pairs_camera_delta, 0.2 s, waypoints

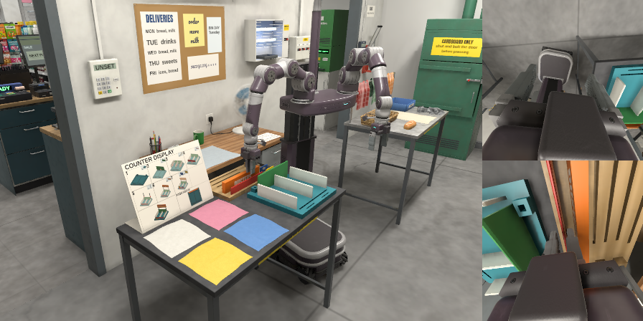R 49 52 1824, 0 93 37, -76 -23 60, 18. L 702 -75 1800, 1 93 38, -83 22 -52, 94. Base. Camera 832, -1 -93 -37

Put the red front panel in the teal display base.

R: position x=+1 y=+5 z=+2 | L: position x=+0 y=+0 z=+0 rotation rx=+0.1 ry=+0.0 rz=+0.0 | base forward=+0 left=+0 turn_left=+0.0
